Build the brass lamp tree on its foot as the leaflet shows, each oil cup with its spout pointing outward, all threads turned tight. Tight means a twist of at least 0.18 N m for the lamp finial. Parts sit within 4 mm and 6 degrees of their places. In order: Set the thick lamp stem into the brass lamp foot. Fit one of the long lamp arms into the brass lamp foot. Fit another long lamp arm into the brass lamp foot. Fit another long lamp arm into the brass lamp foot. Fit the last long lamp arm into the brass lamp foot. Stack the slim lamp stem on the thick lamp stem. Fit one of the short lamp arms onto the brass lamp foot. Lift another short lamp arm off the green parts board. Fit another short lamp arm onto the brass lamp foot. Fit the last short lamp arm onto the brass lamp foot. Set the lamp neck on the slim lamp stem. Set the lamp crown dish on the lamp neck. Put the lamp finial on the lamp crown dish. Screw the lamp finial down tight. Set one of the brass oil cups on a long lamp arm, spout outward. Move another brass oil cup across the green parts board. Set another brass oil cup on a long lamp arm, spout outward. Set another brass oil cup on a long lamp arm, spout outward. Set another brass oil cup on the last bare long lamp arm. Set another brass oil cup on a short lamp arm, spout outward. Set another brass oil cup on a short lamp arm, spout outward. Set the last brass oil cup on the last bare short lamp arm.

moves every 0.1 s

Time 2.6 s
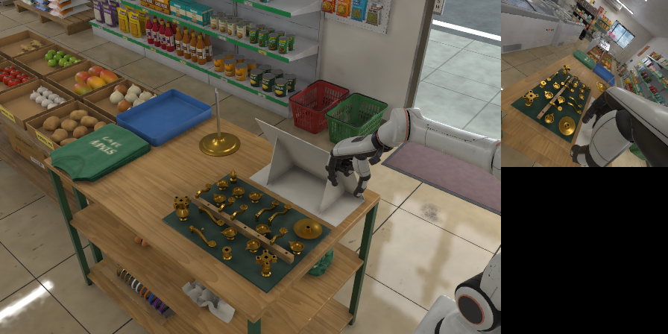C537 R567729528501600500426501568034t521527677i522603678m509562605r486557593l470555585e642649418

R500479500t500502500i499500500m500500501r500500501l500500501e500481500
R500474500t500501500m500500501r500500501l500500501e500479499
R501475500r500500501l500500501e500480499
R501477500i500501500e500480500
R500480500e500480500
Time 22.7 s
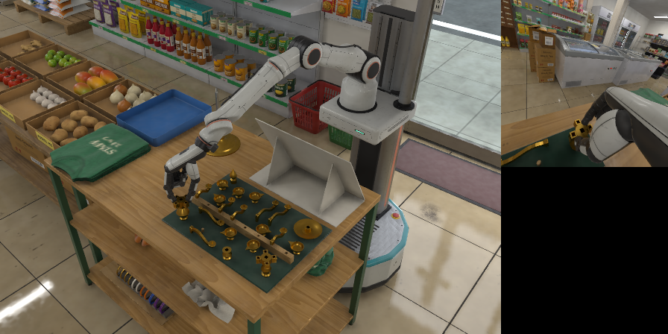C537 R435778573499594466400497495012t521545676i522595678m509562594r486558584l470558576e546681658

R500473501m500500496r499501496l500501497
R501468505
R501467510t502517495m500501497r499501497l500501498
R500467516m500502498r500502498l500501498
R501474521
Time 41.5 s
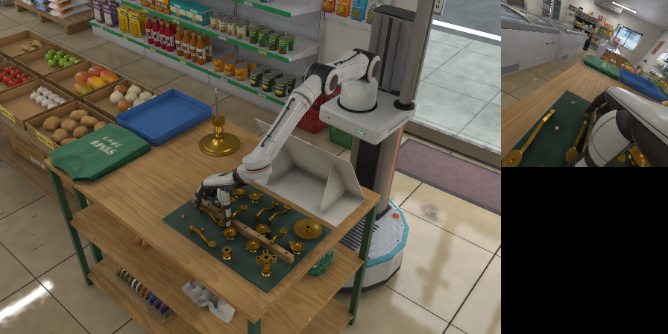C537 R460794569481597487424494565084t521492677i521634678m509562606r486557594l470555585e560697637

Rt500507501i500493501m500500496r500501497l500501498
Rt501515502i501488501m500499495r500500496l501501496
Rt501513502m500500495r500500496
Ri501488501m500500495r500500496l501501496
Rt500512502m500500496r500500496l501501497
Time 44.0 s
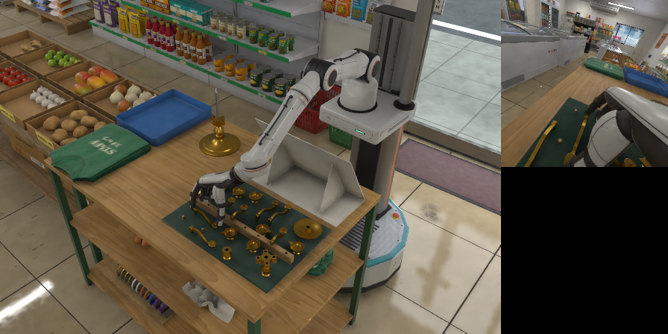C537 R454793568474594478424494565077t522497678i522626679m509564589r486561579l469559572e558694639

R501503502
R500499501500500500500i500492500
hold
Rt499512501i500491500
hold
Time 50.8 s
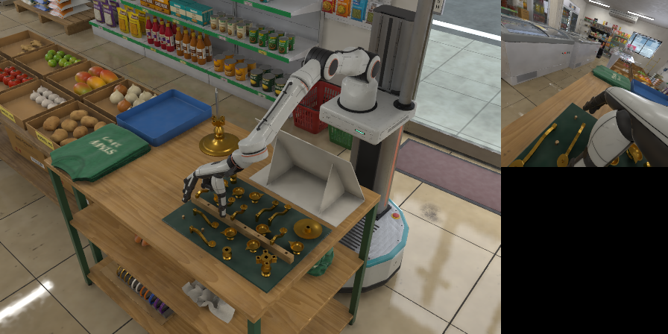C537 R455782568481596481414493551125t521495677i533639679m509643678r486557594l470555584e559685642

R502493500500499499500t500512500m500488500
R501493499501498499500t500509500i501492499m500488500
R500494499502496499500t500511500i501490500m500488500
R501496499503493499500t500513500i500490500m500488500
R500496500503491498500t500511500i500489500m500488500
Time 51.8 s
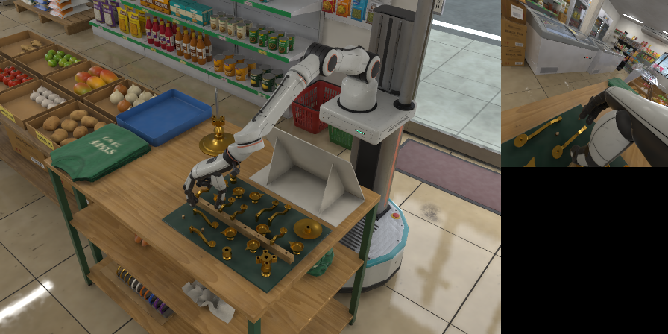C537 R456779567493599491402494520058t521527677i534607678m509605678r486557594l470555584e558682644

R500497499507485499500t500509500i500487500m500488500
R501496498507485499500t500510500i500487500m500489500
R502497498506486499500t500510500i500493500m500494500
R502498499506486500500t500500499i500498499m500499499
R502498498507485501500t500504499i500496499m500496499r500500499l500500499
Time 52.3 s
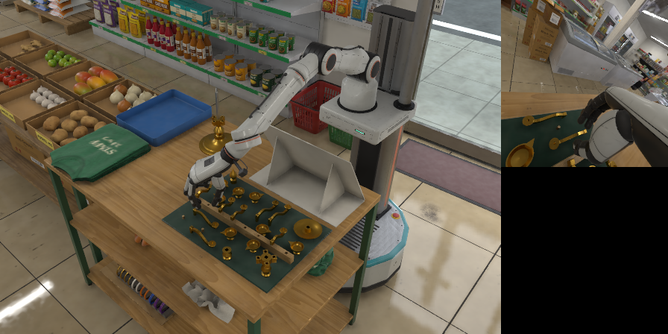C537 R456779566495600504401495491035t521537676i534593678m509593678r486557594l470555584e558682645

R502497498507485501500t500502500i500498500m500498500r499500500l500500501
R502497498506486501500t500503500i500499500m500499500l501500500
R503498498506486501500t501507499i499497499m500498499r500501498l500500498
R503498498506485502500t500502500i500501500m500501500r501500500l501500500
R503498498506486502500t500502500i500499500m500499500
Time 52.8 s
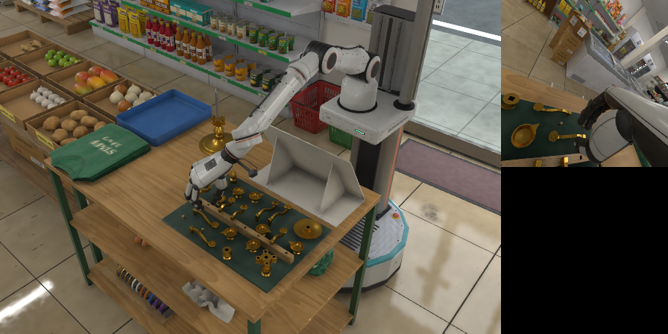C537 R457778565490598515407496463026t522543676i533591678m509591677r486557593l470555584e558681646

R503498498506486503500t500504499i500498500m500498500r500500498l500501498
R503499498506485503500t500499500i500501500m500501500r499500501l500500501
R503500499506485503500l500500501
R503500499506486504500m500502501r500500502
R503500500505487504500
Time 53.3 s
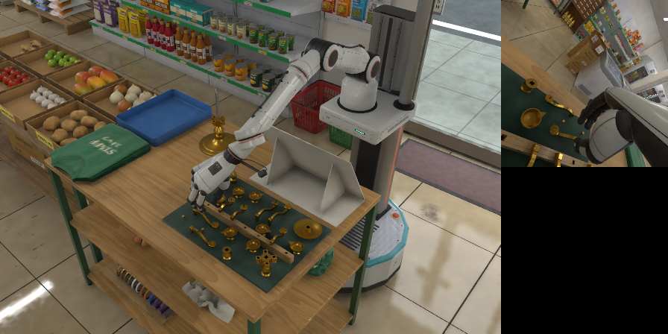C537 R458778564478595523421497439028t522542676i534592678m509592678r486557594l470556585e559679646

R502500500504488503500
R502501501503490503500
R501502501502492503500
R501502501502494502500
R500502501501495501500
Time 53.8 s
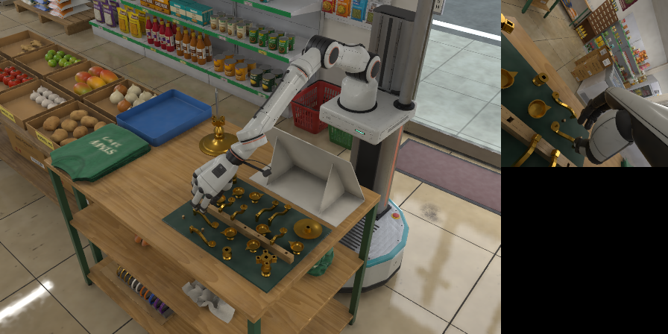C537 R458779564469592524432497427028t522542676i534592678m509592678r486557594l470556585e560676647

R500503502
R499503503
R499502502500500500500
hold
hold
hold
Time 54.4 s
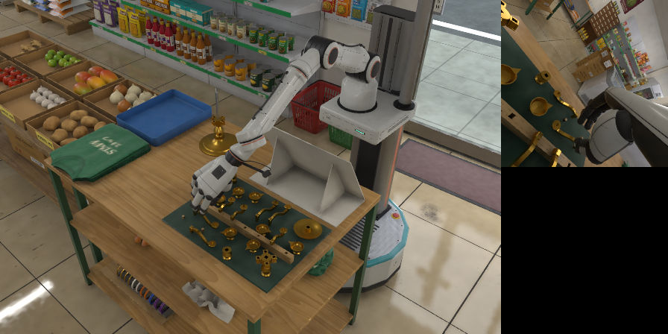C537 R457780564469592524433497425028t522542676i534592678m509592678r486557594l470556585e559677647

R498508504t500504501i500496501m500496500
R496518506500499501500
R494524508t499500500i500499500m500499500
R493523508t500505499i500497499m500497499r500500499l500500499
R493517506t500501500i500499500m500499500r499500500l501500500
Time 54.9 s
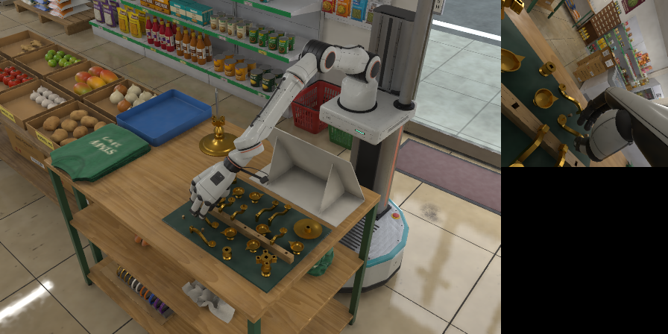C537 R455790567468592524434497425023t521545677i534589678m509588678r486557594l470556585e557681647

R496512505t500502500i500497500m500497500r500500501
R498506503t500504500i500495500m500496500r500500501
Rt500505500i500494500m500495500
R500500501i500495500m500495500
Rt500504500i500494500m500495500
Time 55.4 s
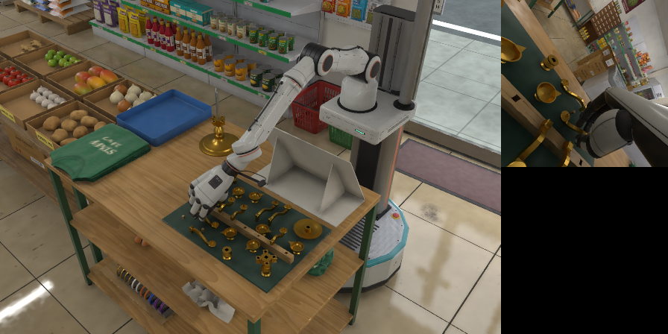C537 R454793568468592524434497425010t522551677i534582678m509582678r486557594l470556585e555683647

Rt500504500i500494500m500495500
Rt500504500i500494500m500495500
Rt499500500i500500499m500498500
Rt500507497i499496498m500498498r500500498l500500499
Rt501515495i498493497m500495497r500500496l500500496
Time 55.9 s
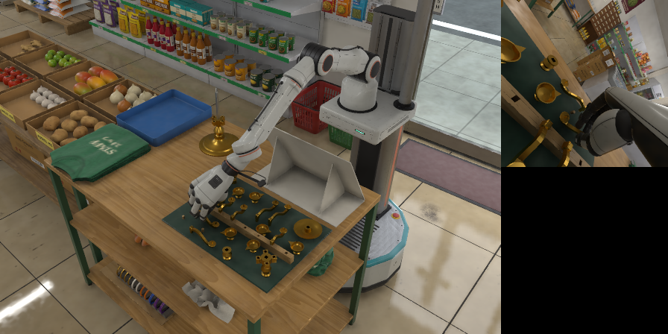C537 R454793568468592524434497425005t521552677i534579678m509578678r486557594l470556585e555683647

Rt502519493i498490497m500493496r500500496l501500496
Rr500500496l501501496
Rm499492496r500500496l501501496
R501497501t502516495r500500496
R501489501r500501496l500501497
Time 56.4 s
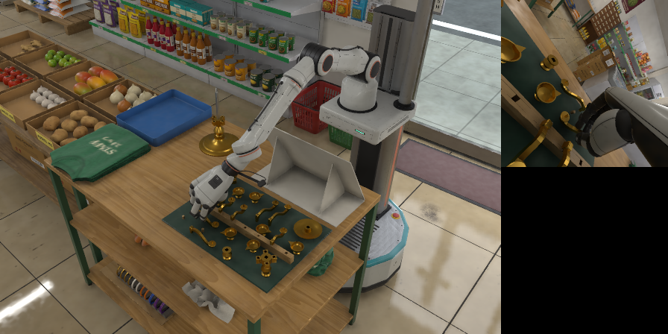C537 R454793568468592524434497425002t522554676i534578678m509578678r486557587l470557578e555683647

R501479502r500501496l500501497
R500471505500501500500
R499468511500503500500r499501496l500501497
R499471520500506499500
R498477529499509499500
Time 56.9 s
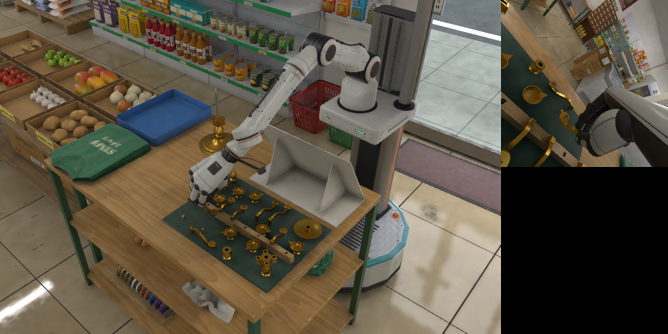C537 R453780572469592525431496428003t521554676i534578678m509578678r486558581l469558574e558674651

R496481541499514498500r500502498l500501498
R495481552499520498500
R494480558498525498500
R494480560498528498500r499502499
R494481560499529499500
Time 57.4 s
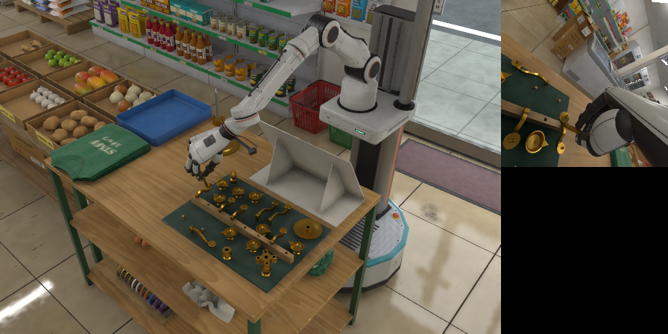C537 R451770600482594529409495460003t521554676i534578678m509578678r486560580l469559572e560661660

R494480561499529499500
R494480562499530499500
R494480562499529499500
R494480562499529499500
R494480561499529500500
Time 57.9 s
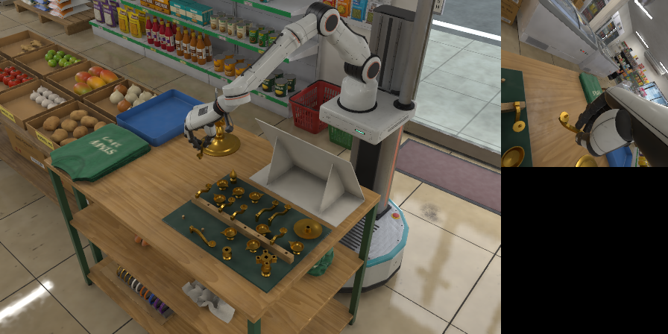C537 R449759633499596529401496513002t521554676i534578678m509578678r485561579l469559572e560655670

R494480562499529500500
R494480562499529500500
R495482556500525500500
R497486551500521500500
R500492543500516500500
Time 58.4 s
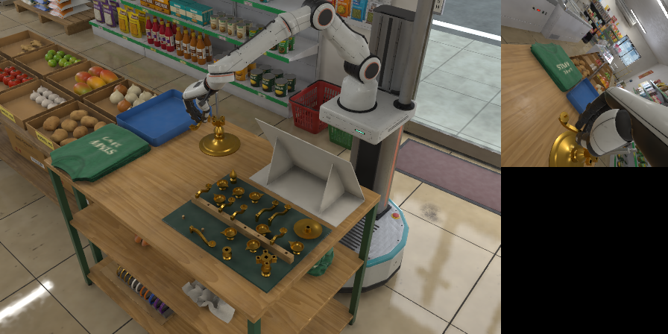C537 R447750664511597522419496558002t521554676i534578678m509578678r485561579l469559572e557653679

R503499535501511500500
R506507530501507500500
R509513525501504501500
R510516519
R509515511501501500500
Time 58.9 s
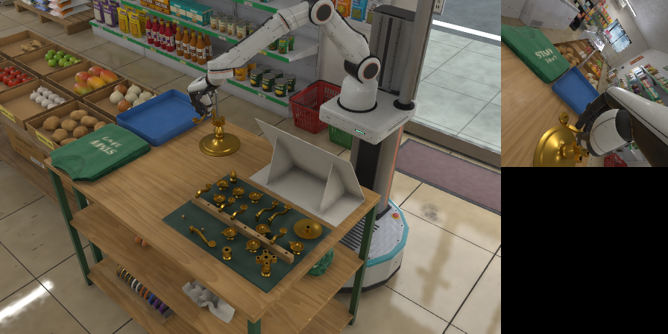C537 R450755679513597520426495568002t521554676i534578678m509578678r485561579l469559572e558651684

R506508505
hold
hold
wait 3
R501499500
hold
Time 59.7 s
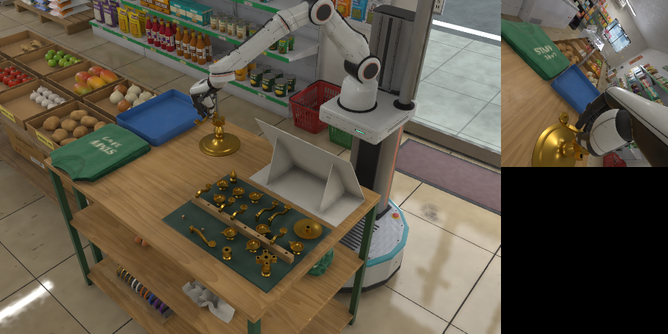C537 R451758680513597521427495568002t521554676i534578678m509578678r485561579l469559572e558651684

Rt503516495i497490496
hold
hold
R499500499500501501500
R496501498500502502500
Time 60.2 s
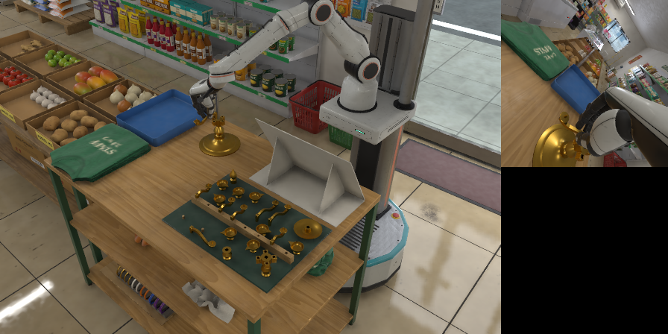C537 R451758680513597521428494569003t521554676i533578678m509578678r485561579l469559572e557651683

R497502499
R500503500
R501502501
R501502501
R501502500
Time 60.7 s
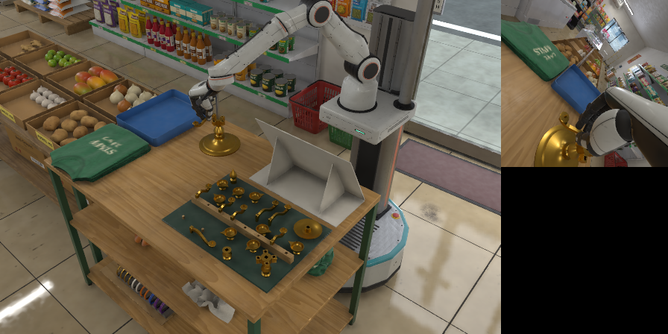C537 R450760680512597521428494569003t522554676i533578678m509578678r485561579l469559572e556652683

R502502500
R501501500
R501501501
hold
hold
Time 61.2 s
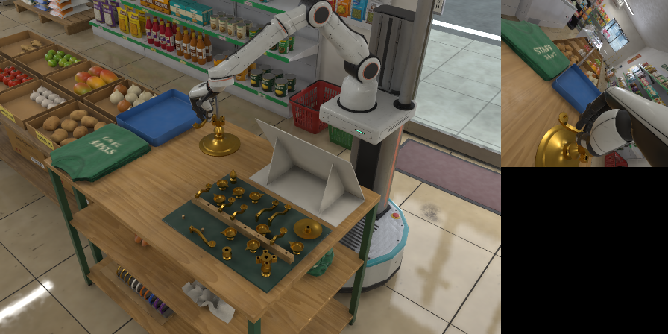C537 R450761679512597521428494569002t522554676i533578678m509578677r485561579l469559572e556653683

hold
R502500500499500501500
R502501501498500503500
R502502502498500503500
R502503502498500502500
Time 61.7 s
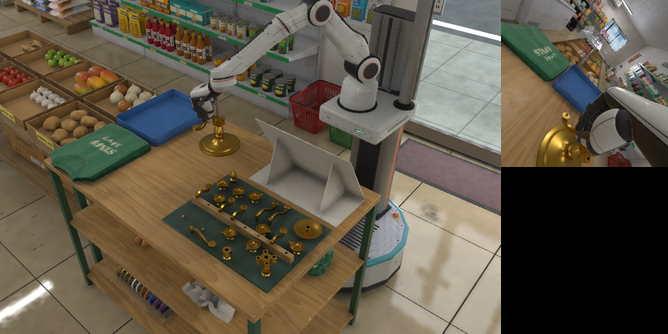C537 R450762680509598519428493569000t523559675i532573676m509575676r485561579l469559572e557652683

R501503501
R502504501499500501500t500512495
R501504501i499494498
R500502500501500499500t498499502i501500501m501501503r501496515l501496513
hold
